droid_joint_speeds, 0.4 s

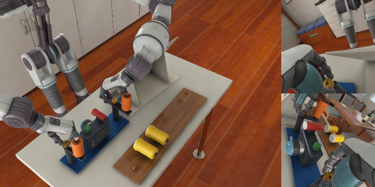R joints 92 84 -114 119 81 -27 -13, 478 -368 153, 0 -1 -100, 70 72 -1, 18, tips 25 38 153, 34 74 154, 8 78 154. L joints 77 25 -89 97 105 -76 -82, 479 -67 153, 0 0 -100, 85 52 0, 19, tips 22 -38 153, 33 -76 154, 8 -78 154. Torso joints 557. Base. Camera 1124 -718 1080, -43 57 -70, 80 60 0

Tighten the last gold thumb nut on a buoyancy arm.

[0.00, 0.00, 0.00, -0.02, 0.15, -0.01, -0.19, 0.83, 0.007, -0.043, 0.013, 0.001, 0.014, 0.003, 0.000, 0.025, 0.010, -0.01, 0.02, 0.01, 0.01, -0.01, 0.03, 0.04, 0.83, -0.003, 0.063, 0.020, 0.003, -0.020, 0.004, 0.000, -0.028, 0.010, 0.000, 0.000, 0.000, 0.000]
